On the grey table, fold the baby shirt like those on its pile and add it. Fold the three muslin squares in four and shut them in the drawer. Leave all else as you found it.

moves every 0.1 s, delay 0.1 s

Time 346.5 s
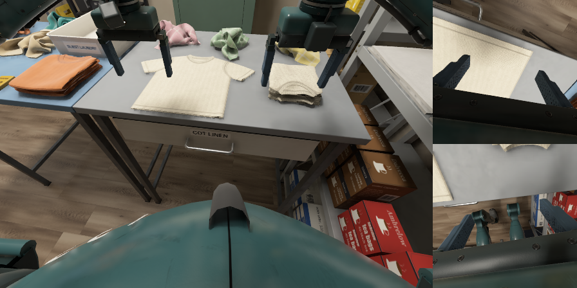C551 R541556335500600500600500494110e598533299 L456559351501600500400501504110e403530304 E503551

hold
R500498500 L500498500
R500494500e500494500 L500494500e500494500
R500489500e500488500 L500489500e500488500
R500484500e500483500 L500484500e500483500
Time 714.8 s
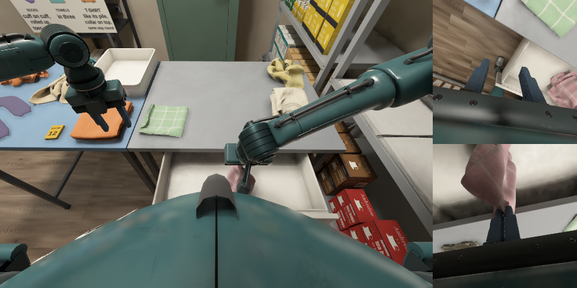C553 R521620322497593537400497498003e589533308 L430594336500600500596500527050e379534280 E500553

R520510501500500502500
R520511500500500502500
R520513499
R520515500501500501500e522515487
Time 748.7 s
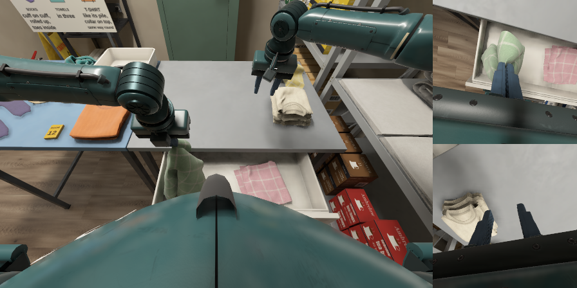C553 R539591372500598521401496516040e591531306 L471600322499596527600500501002e398536299 E500553

L500529498
L500527498500500499500
L500522498
L500516499e503506501
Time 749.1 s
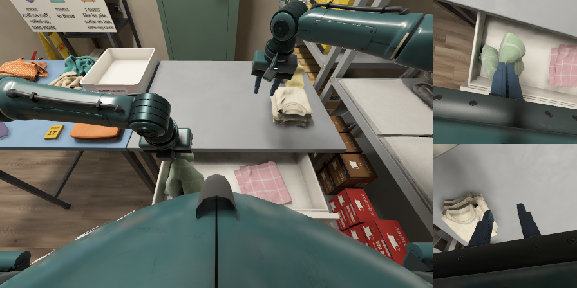C553 R539591372500598521401496516040e591531306 L471611321500596527600500501002e398542299 E500553

L500509499
L500503500
hold
hold
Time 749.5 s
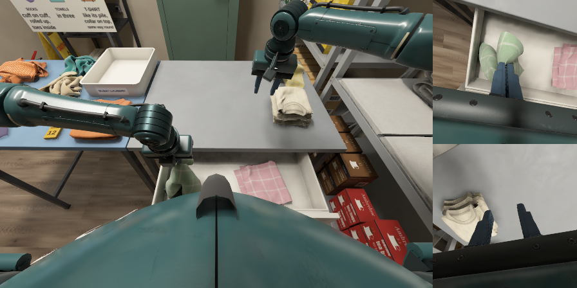C553 R539591372500598521401496516040e591530306 L471613321500596528600500501002e398542300 E500553

hold
hold
hold
hold
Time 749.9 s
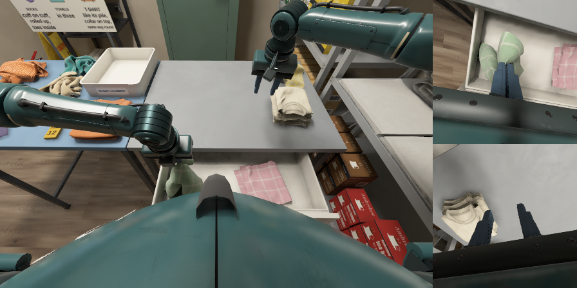C553 R539591372500598521401496516040e591530306 L471613321500596527600500501002e398542300 E500553

hold
R500500499500501500503 L500499500
R498502493500503501500 L500494500
R496503486500506501495 L500488500
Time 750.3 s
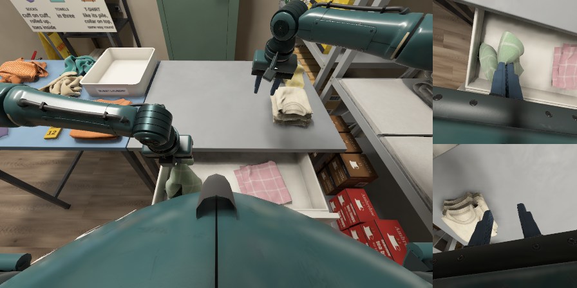C553 R539591372500598521401496517043e592530306 L471613321500596527600500501002e398542300 E500553

R494504481500508501500e507497496 L501484500
R492504478500510502494e507496496 L501482501
R491505475500511502500e507497496 L500480501
R491506473499512503500 L500478500
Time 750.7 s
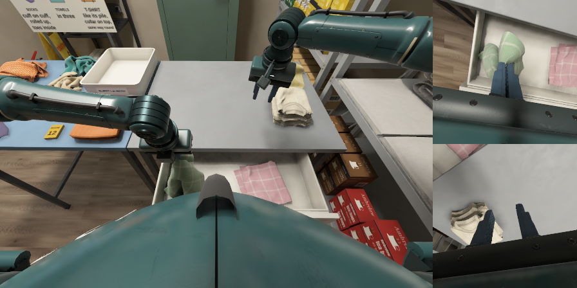C553 R536593363500598521405493529037e595530305 L471606321500596527600500501002e398538299 E500553

R491506471499512503500 L501477500
R491506470500512503500 L501476501
R491507470500513502500 L501474501
R490507470499513502503 L501474500
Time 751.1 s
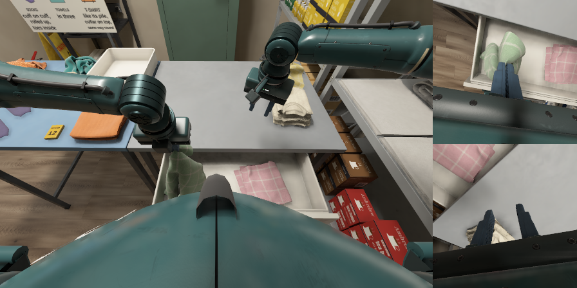C553 R532596349500598521413489548037e597531303 L472595321500596527600500501002e397533299 E500553

R491508470499513503500 L501473501
R492508471500513503494e501500499 L501473501
R493508472500513503500 L501473501
R492508472500513503500 L500473500
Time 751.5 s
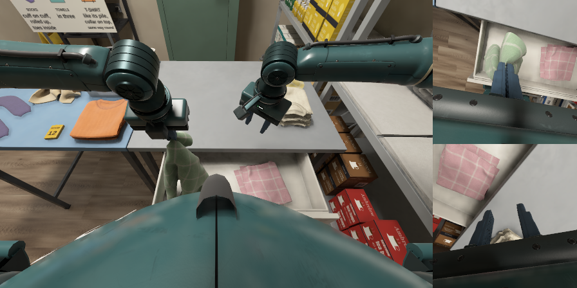C553 R528599338500598521423486562034e598531302 L472584321500596527600499501002e397527298 E500553

R492510472499514503500 L500474501
R492510472499514503500 L500475501
R493511471499514503500 L501475501
R493512471500514503500 L501476501e503486498
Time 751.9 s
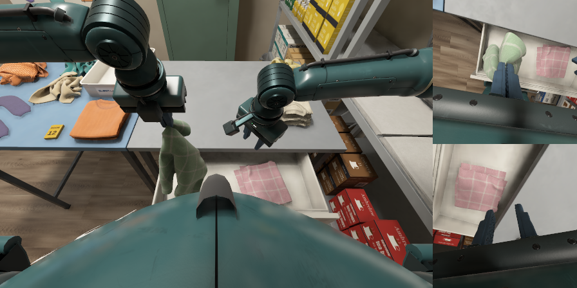C553 R525603326499598521438483577034e598534303 L472573321500596527600499501002e398522297 E500553

R493513471500515503503 L501479501e501486497
R493513471500515503497 L500480502
R493514471499514503500 L499481502501500501500
R494515471499513502500 L499481503
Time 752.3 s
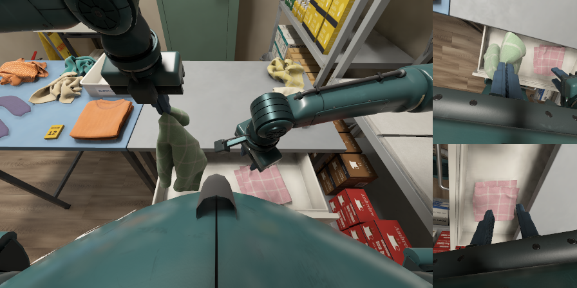C553 R522609312499598521459481589031e595539305 L472562322500596528600500501002e398517296 E500553

R495515472500513502500 L498481505502500500500
R495515472500512503500 L497481506503500499500
R495516473500511503500e489514504 L496482507504500500500
R497517473500510502500e489515504 L496482508505499500500
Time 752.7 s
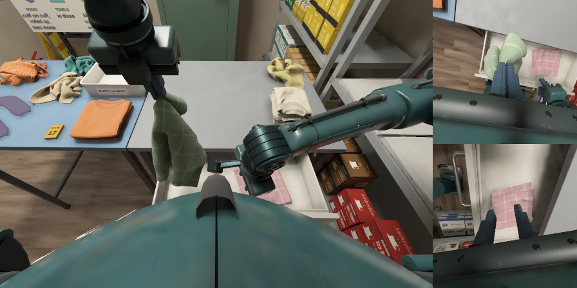C553 R520615301499598521475480595031e590546307 L471555324500595531600500501002e398514295 E500553

R498519473500508501503e489522502 L496483508505499500500
R498522473499507501500e489526500 L497484508505500500500
R498525472499507502500 L497486508505500500500
R499527473500507502496 L496488507504500500500
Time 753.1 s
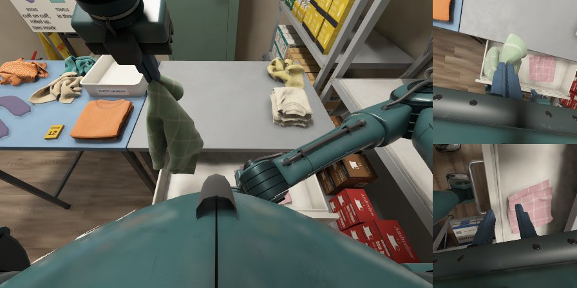C553 R518625288500598521489480597034e586557307 L469547328500592538600500501002e397511293 E500553

R499528473500506501500 L497489506504500500500
R499526475500505501500 L498491505503500500500
R499522479500504501500 L499495503
R500517484500504501500
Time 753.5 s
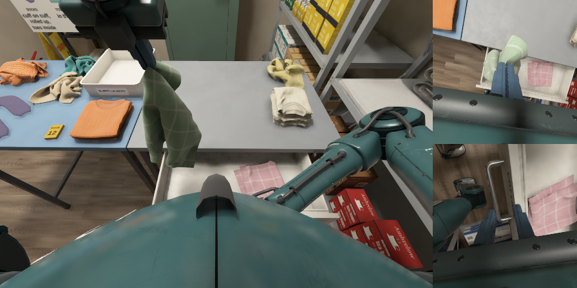C553 R518637277500598521497479598030e581569304 L468544330499591542600500501002e397510292 E500553

R500510491
L500500500
hold
R500500500
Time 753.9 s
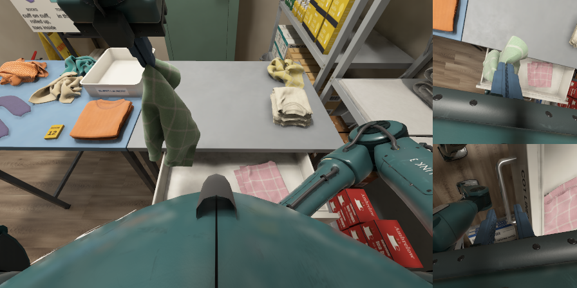C553 R518639275500598521499479598030e581572303 L468544330499591542600500501002e397510292 E500553

hold
hold
hold
hold
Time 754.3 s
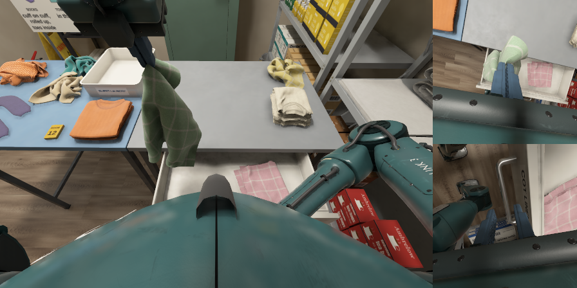C553 R518639275500598521499479598030e581572303 L468544330499591542600500501002e397510292 E500553

hold
hold
hold
hold
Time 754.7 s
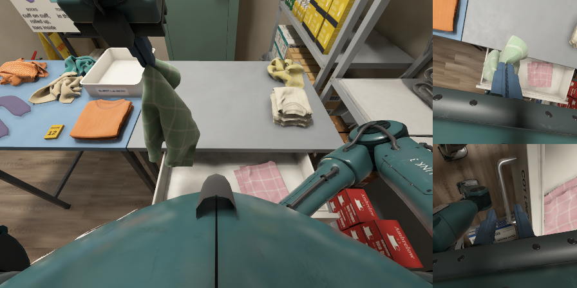C553 R518639275500598521499479598030e581572303 L468544330499591542600500501002e397510292 E500553

hold
hold
hold
R500508502
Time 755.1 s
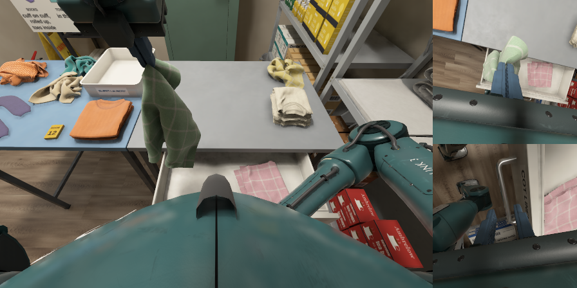C553 R518639275500598521499479598030e581572303 L468544330499591542600500501002e397510292 E500553

R500516504
R501521505
R500524506500500500503e500505497
R500525506e499506497
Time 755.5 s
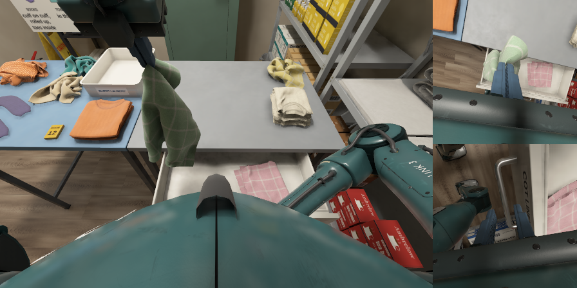C553 R518646277500598521499479598030e581574301 L468544330499591542600500501002e397510292 E500553

R500524505e499507497
R500521505500500500495
R500516504
R500509502
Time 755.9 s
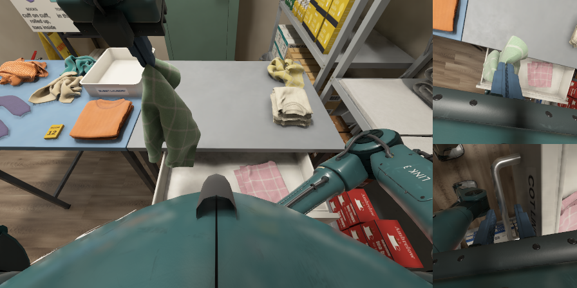C553 R518656279500598521499479598028e581577300 L468543330499591542600500501002e397510292 E500553

hold
hold
hold
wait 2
R500500500500500500492
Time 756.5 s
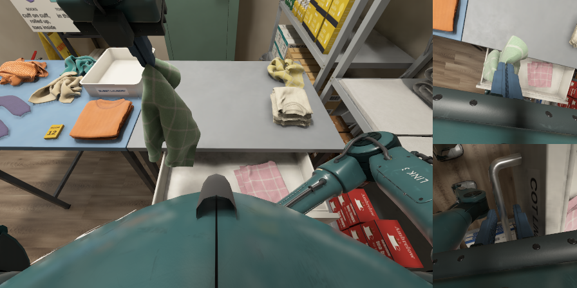C553 R518657279500598521499479598028e581577300 L468543330499591542600500501002e397510292 E500553

hold
hold
hold
R500500500500500500493
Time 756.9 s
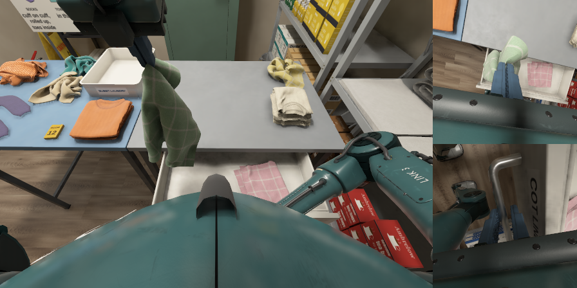C553 R518657279500598521499479598016e581577300 L468543330499591542600500501002e397510292 E500553

hold
hold
hold
R500500501500500500494
hold
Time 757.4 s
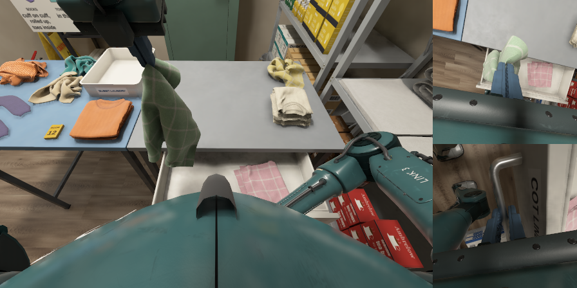C553 R518657279500598520499480598012e581577300 L468543330499591542600500501002e397510292 E500553

hold
hold
R500500501501499500495
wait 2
R500500505
R500500510503499500500
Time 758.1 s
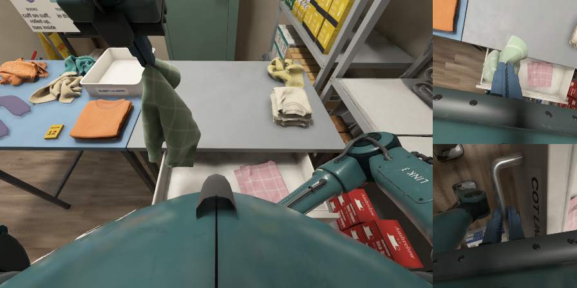C553 R518657279500598521499479598011e581577300 L468543330499591542600500501002e397510292 E500553

R500499514504499500500
R500499516505499500500
R500500518506499500500
R500500518506499500500
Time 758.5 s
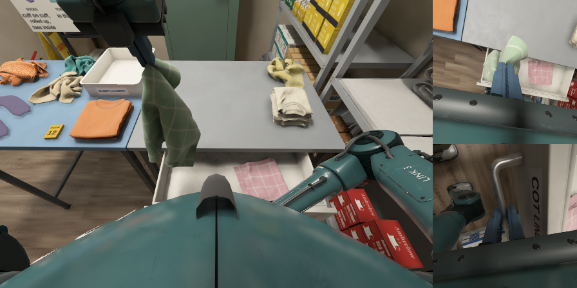C553 R518657285500597526499474597012e581576300 L468543330499591542600500501002e397510292 E500553

R500500519506499500500
R500500519506499500500
R500500520507499501500e499494503
R500500520507499501500
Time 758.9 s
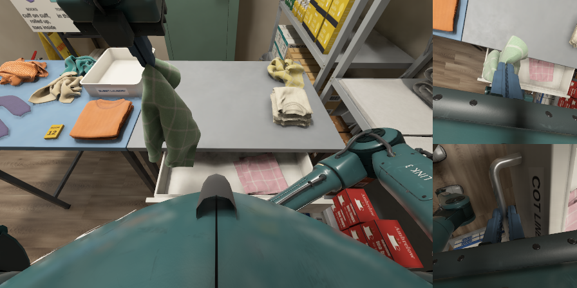C553 R518658293499594534499466594012e581575301 L468544330499591542600500501002e397510292 E500553

R500500521506499500500
R500499522506499500500
R499499522507499500500
R499499522507499500500
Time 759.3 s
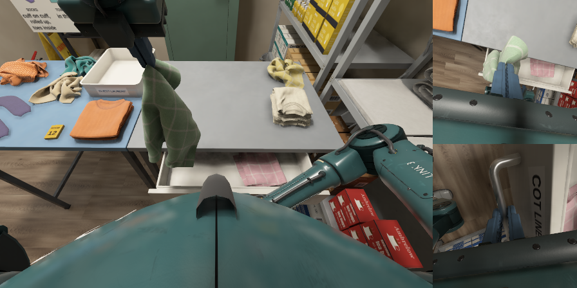C553 R518657300500592540499460592012e581573302 L468544330499591542600500501002e397510292 E500553

R499499522507499500500
R499499522507499500500
R499499521507499500500
R499499521507499500500
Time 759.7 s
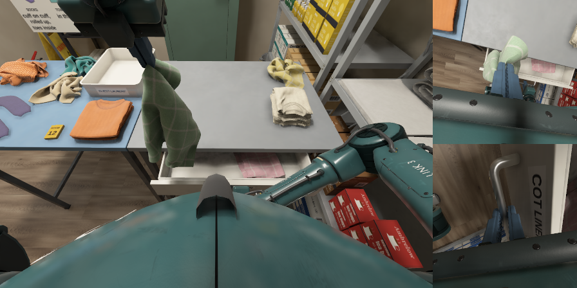C553 R519657308500588547499453588012e581573302 L468544330499591542600500501002e397510292 E500553

R499499521507499500500e497497503
R499499522507499501500e497496503
R499499522507499501500
R499499521507499500500
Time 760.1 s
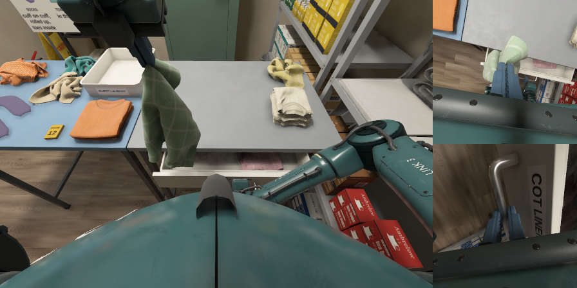C553 R519657316499584555500445584012e580572303 L468544330499591542600500501002e397510292 E500553

R499499521507499500500
R499499522507499500500
R499499521507499500500 L500500500
R498499520506499500500
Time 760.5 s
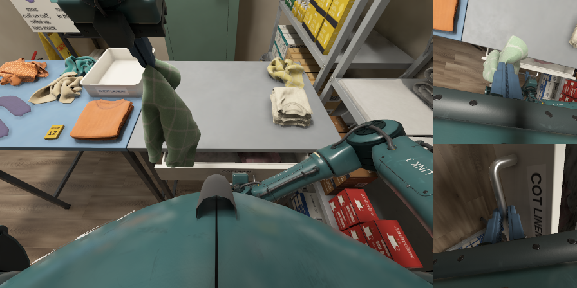C553 R519657324500579562499438579012e580572303 L468544330499591542600500501002e397510292 E500553

R498499519506499500500
R498499518506499500500e495499502
R498499518506499500500e495499502
R498499518506499500500e496500502
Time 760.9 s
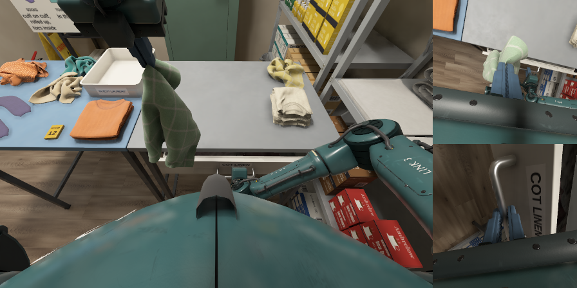C553 R519657331500574567499433574012e578572304 L468544330499591542600500501002e397510292 E500553

R498499517506499500500e497500501
R498499516505499500500
R498499514504499500500
R498499511504499500500e501505497
